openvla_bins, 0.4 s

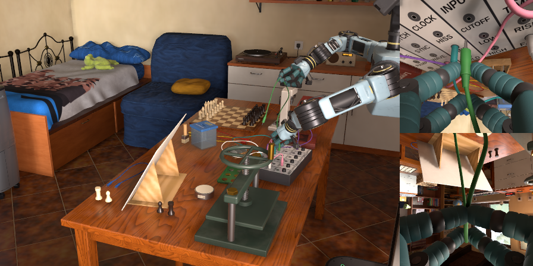R 348 -210 1899, -79 59 -15, 40 33 -86, 0, tips 19 -5 109, 19 7 109, -19 7 129, -19 -7 129. L 348 40 2005, -26 48 84, -91 18 -38, 4, tips 19 9 131, 19 -11 131, -19 -5 130, -19 6 130. Base. Camera 1650, 0 -93 -36

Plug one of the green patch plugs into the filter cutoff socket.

128 138 132 128 128 128 0 128 128 128 128 128 128 128 128 128 128 128 128 128 138 131 128 128 128 0 128 132 130 128 122 132 128 122 132 128 134 132 128 128 128
